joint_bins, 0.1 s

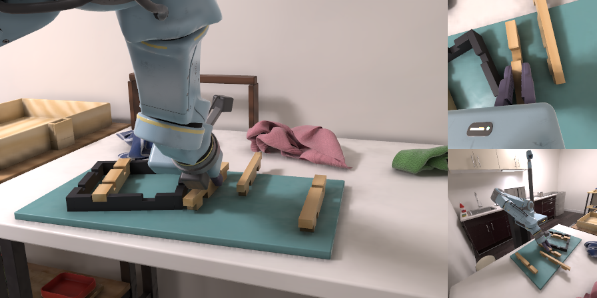R joints 78 64 59 117 -147 23 -105, 562 -269 33, 73 2 -68, 4 -100 1, 14. Torso joints 499. Camera -95 -532 294, 90 33 -29, 34 -94 -3

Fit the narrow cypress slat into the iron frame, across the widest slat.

128 125 128 128 131 126 129 0 128
